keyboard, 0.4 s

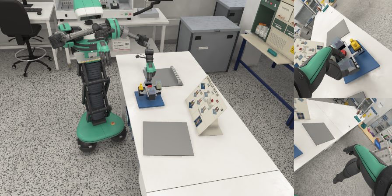R -238 791 1423, 0 100 0, 46 0 -89, 96, tips 15 -12 123, 21 106 124, 4 106 125, -13 107 122, -28 104 102. L 66 1077 1655, 0 100 1, -18 -1 98, 32, tips 14 -20 124, 24 -67 125, 6 -67 125, -11 -43 56, -22 -42 51. Base. Camera 1245, 3 61 79, 100 -5 0

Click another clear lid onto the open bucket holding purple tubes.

L> a1 f4 x15
